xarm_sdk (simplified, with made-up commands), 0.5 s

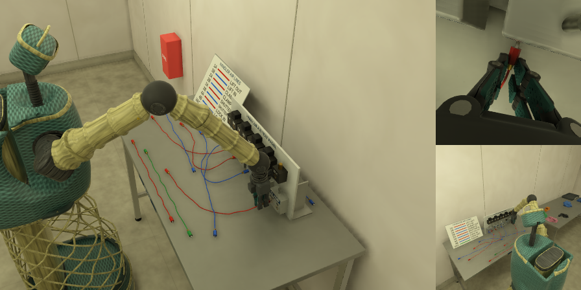R 822 -486 56, 12 0 -99, 4 -100 0, 13. Base. Camera 180 -1623 1368, 29 73 -61, 93 -37 0
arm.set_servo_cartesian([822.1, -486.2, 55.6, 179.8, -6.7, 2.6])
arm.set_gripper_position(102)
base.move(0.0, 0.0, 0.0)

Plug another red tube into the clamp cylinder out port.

arm.set_servo_cartesian([833.7, -486.2, 59.7, 179.8, -6.9, 2.5])
arm.set_gripper_position(2)
base.move(-0.1, 0.0, 0.0)
